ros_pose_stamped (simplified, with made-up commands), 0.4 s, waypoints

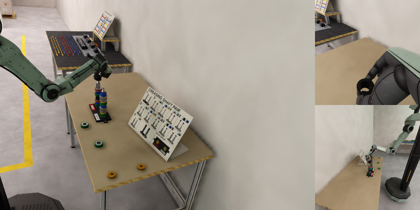R 501 522 261, -36 38 -85, 72 69 0, 19, tips 21 30 148, 21 81 150, 8 54 76, -13 52 68. Base. Camera 499 -972 947, 25 82 -51, 97 -22 13
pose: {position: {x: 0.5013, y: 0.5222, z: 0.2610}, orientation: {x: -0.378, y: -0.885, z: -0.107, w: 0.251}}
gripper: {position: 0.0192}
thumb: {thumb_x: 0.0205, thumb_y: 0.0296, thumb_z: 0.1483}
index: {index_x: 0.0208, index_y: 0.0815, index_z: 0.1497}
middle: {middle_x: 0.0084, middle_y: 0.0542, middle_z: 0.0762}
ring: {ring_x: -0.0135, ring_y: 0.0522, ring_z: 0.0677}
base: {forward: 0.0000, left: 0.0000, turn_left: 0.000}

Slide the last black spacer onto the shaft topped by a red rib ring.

pose: {position: {x: 0.5011, y: 0.5228, z: 0.2394}, orientation: {x: -0.378, y: -0.885, z: -0.107, w: 0.252}}
gripper: {position: 0.0042}
thumb: {thumb_x: 0.0225, thumb_y: 0.0478, thumb_z: 0.1441}
index: {index_x: 0.0233, index_y: 0.0636, index_z: 0.1448}
middle: {middle_x: 0.0085, middle_y: 0.0534, middle_z: 0.0767}
ring: {ring_x: -0.0135, ring_y: 0.0523, ring_z: 0.0677}
base: {forward: 0.0002, left: 0.0000, turn_left: 0.000}
